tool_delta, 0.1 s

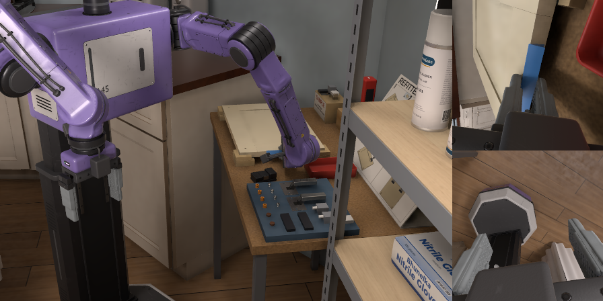R -258 568 915, 0 100 0, -67 0 -74, 94. L 183 729 1477, -13 47 88, 7 88 -46, 16. Base. Camera 1548, 0 44 90, 100 -1 0

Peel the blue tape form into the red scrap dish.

R500500500 L500501500499500500497 B500500500
